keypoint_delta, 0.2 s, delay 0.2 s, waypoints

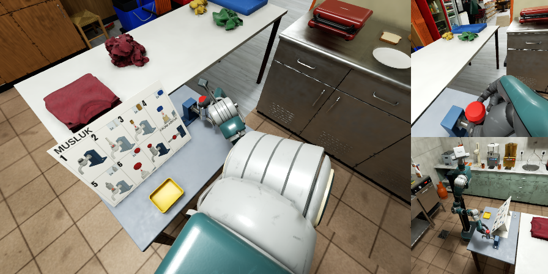R -5 542 525, -57 71 42, 59 0 81, 23, tips 15 20 124, 15 73 126, 6 44 74, -10 41 66, -21 39 59. Base. Head -57 57. Camera 728, 0 84 54, 100 0 0

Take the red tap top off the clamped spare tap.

R500500500511500515489500485t503537487i505463486m500500495r500500495l501500497 E500500
